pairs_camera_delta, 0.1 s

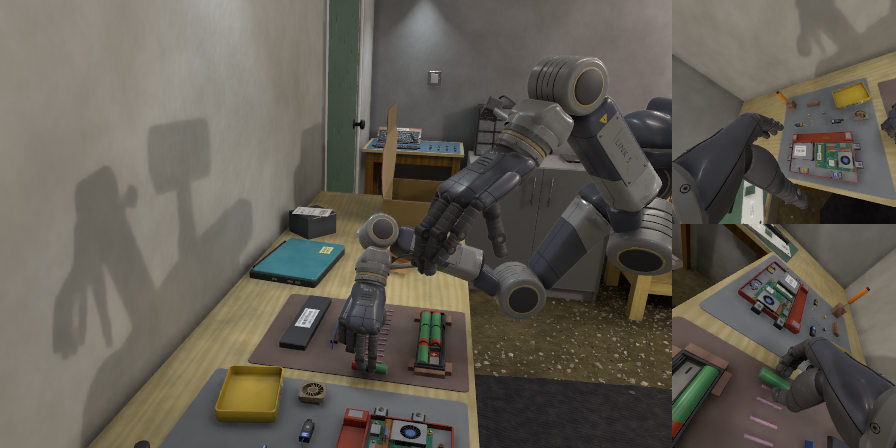R 62 250 984, -2 95 31, -26 30 -92, 22, tips 15 28 125, 24 65 126, 6 65 126, -10 40 66, -21 39 60. L 158 38 673, -2 95 31, 94 -9 33, 96, tips 15 12 123, 21 -106 124, 4 -106 125, -13 -107 122, -28 -104 102. Base. Camera 572, 2 -95 -32

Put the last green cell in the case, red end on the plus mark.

R: position x=+0 y=+8 z=+3 grip=+1 thumb thumb_x=+0 thumb_y=+0 thumb_z=+0 index index_x=+0 index_y=+0 index_z=-1 middle middle_x=+0 middle_y=+0 middle_z=+0 little little_x=+0 little_y=+0 little_z=+0 | L: position x=+0 y=+0 z=+0 rotation rx=+0.0 ry=+0.0 rz=+0.1 | base forward=+0 left=+0 turn_left=+0.0
